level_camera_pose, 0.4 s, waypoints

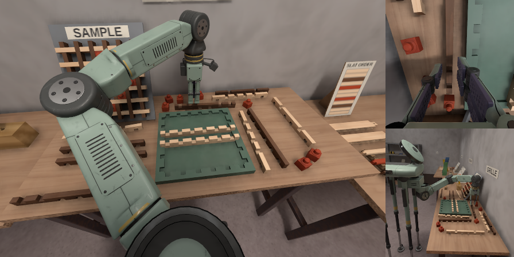R 3 352 510, 0 100 0, 7 0 -100, 27. Base. Head -7 47. Camera 415, 0 73 68, 100 0 0
R501588377500600500507500400027 B500500500 E500500

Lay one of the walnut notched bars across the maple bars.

R500597378500600500507500400027 E499500
